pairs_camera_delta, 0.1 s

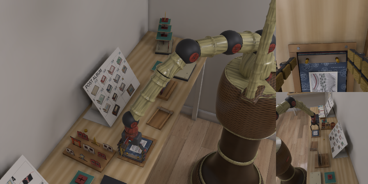R -28 334 1742, 2 74 68, -91 -26 31, 111. Base. Camera 1447, -1 -74 -67

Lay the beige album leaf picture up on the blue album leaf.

position x=-1 y=-34 z=-32 rotation rx=-0.1 ry=+0.0 rz=+0.0 | base forward=+0 left=+0 turn_left=+0.0
